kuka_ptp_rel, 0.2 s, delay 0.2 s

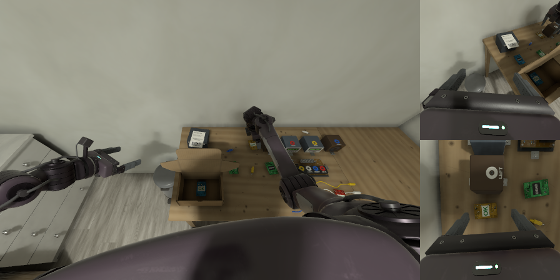R joints 25 17 -7 69 -20 -95 113, 566 -362 888, -3 -34 -94, -100 7 0, 97. L joints 19 94 -48 122 -15 3 73, 477 266 1043, 58 -50 -64, -65 -76 0, 110. Torso joints 844. Base. Head -10 53. Camera 129 -12 1547, 59 -11 -80, -18 -98 0

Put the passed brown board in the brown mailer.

R: PTP_REL {A1 0.13, A2 -0.01, A3 -0.16, A4 -0.33, A5 0.09, A6 0.22, A7 0.00}
L: PTP_REL {A1 0.01, A2 -0.06, A3 0.03, A4 -0.04, A5 -0.07, A6 0.00, A7 -0.01}
